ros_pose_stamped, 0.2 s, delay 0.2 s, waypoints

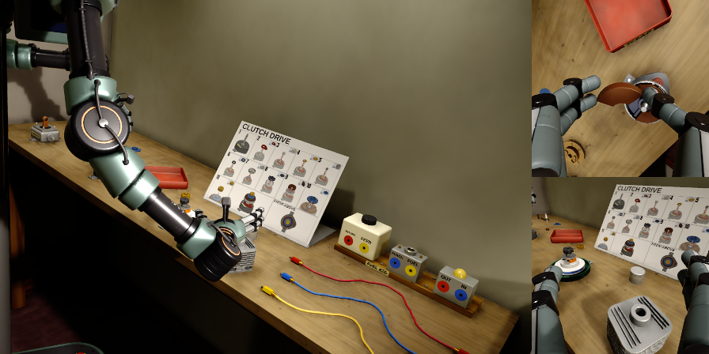R 406 -323 137, 49 87 -7, 87 -48 14, 126, tips 0 -75 146, 12 74 147, -12 74 147. L 270 282 153, 37 8 -92, -59 -75 -30, 47, tips 0 33 145, 12 -29 146, -12 -34 147. Base. Camera -49 -1214 599, 49 81 -33, 87 -46 17
right_pose: {position: {x: 0.4055, y: -0.3228, z: 0.1375}, orientation: {x: -0.603, y: -0.413, z: -0.612, w: 0.301}}
right_gripper: {position: 0.1261}
right_thumb: {thumb_x: 0.0000, thumb_y: -0.0749, thumb_z: 0.1456}
right_index: {index_x: 0.0115, index_y: 0.0737, index_z: 0.1467}
right_middle: {middle_x: -0.0115, middle_y: 0.0737, middle_z: 0.1467}
left_pose: {position: {x: 0.2699, y: 0.2819, z: 0.1534}, orientation: {x: -0.921, y: 0.336, z: -0.166, w: 0.103}}
left_gripper: {position: 0.0474}
left_thumb: {thumb_x: 0.0000, thumb_y: 0.0329, thumb_z: 0.1452}
left_index: {index_x: 0.0115, index_y: -0.0292, index_z: 0.1464}
left_middle: {middle_x: -0.0115, middle_y: -0.0339, middle_z: 0.1466}
base: {forward: 0.0000, left: 0.0000, turn_left: 0.000}

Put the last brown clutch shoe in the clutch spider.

right_pose: {position: {x: 0.4063, y: -0.3219, z: 0.1385}, orientation: {x: -0.604, y: -0.413, z: -0.612, w: 0.300}}
right_index: {index_x: 0.0115, index_y: 0.0736, index_z: 0.1468}
right_middle: {middle_x: -0.0115, middle_y: 0.0736, middle_z: 0.1468}
left_pose: {position: {x: 0.2611, y: 0.2910, z: 0.1454}, orientation: {x: -0.958, y: 0.280, z: -0.048, w: 0.028}}
left_gripper: {position: 0.0328}
left_thumb: {thumb_x: 0.0000, thumb_y: 0.0292, thumb_z: 0.1445}
left_index: {index_x: 0.0115, index_y: -0.0294, index_z: 0.1464}
left_middle: {middle_x: -0.0115, middle_y: -0.0287, middle_z: 0.1459}
base: {forward: -0.0004, left: 0.0001, turn_left: 0.001}
